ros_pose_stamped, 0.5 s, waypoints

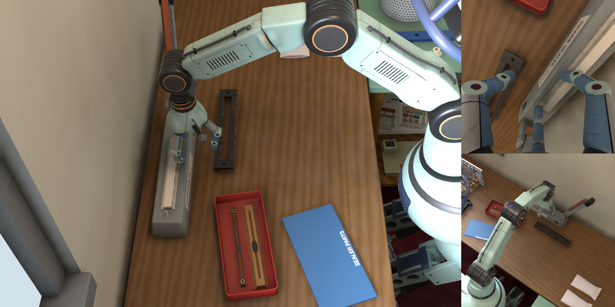R 564 16 98, -2 1 -100, 100 6 -2, 83, tips 0 -50 147, 42 24 147, -42 25 147. Base. Camera 287 1017 1317, 12 -62 -77, -99 -9 -8
pose: {position: {x: 0.5638, y: 0.0159, z: 0.0976}, orientation: {x: -0.687, y: -0.726, z: 0.005, w: 0.012}}
gripper: {position: 0.0825}
thumb: {thumb_x: 0.0000, thumb_y: -0.0500, thumb_z: 0.1465}
index: {index_x: 0.0423, index_y: 0.0242, index_z: 0.1469}
middle: {middle_x: -0.0423, middle_y: 0.0249, middle_z: 0.1469}
base: {forward: 0.0000, left: 0.0000, turn_left: 0.000}

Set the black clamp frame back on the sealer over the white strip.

pose: {position: {x: 0.4796, y: -0.0640, z: 0.0903}, orientation: {x: -0.689, y: -0.725, z: -0.002, w: 0.000}}
gripper: {position: 0.0849}
thumb: {thumb_x: 0.0000, thumb_y: -0.0509, thumb_z: 0.1465}
index: {index_x: 0.0436, index_y: 0.0248, index_z: 0.1468}
middle: {middle_x: -0.0435, middle_y: 0.0258, middle_z: 0.1468}
